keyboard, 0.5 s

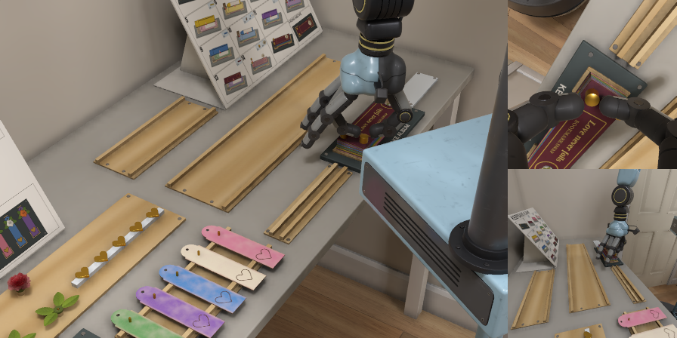R 198 797 1176, -3 100 0, -100 -3 3, 14, tips 0 -20 158, 30 106 171, 0 17 161, -30 106 171. Camera 853, 0 60 80, 100 1 0

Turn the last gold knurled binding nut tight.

> d2 s1 q62 z2 index 0 11 -9 ring 0 13 -10
